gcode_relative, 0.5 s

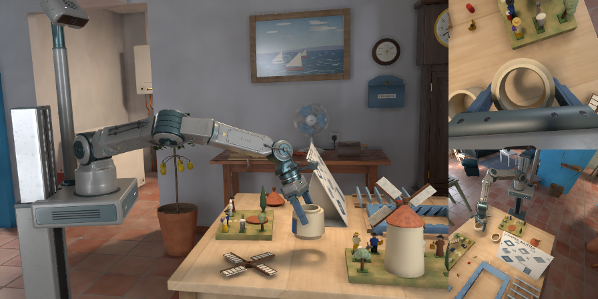R 778 -226 926, 37 -18 -91, -46 -89 -1, 95. Base. Camera 479 -1531 1347, 3 99 -15, 100 -4 -4

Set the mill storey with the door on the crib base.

G91 G1 X-36.1 Y76.5 Z38.8 A0.1 B0.2 C-7.2 S84.6
